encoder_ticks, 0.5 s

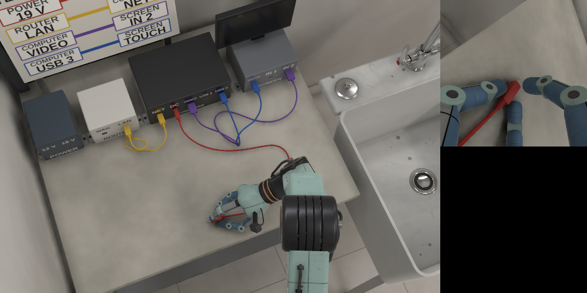R joints 31 32 112 -121 -70 85, 393 -43 19, 14 79 -60, 91 14 39, 22, tips 0 -18 145, 18 10 146, -16 11 146. Torso joints 182. Base. Camera 83 145 1454, 31 -18 -93, -48 -88 1
2404,2416,3323,666,1251,3012,22,0,-18,145,18,10,146,-16,11,146,182,0,0,2048

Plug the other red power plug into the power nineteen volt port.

2403,2419,3326,674,1257,3009,13,0,-16,147,10,6,146,-14,9,146,181,0,0,2048
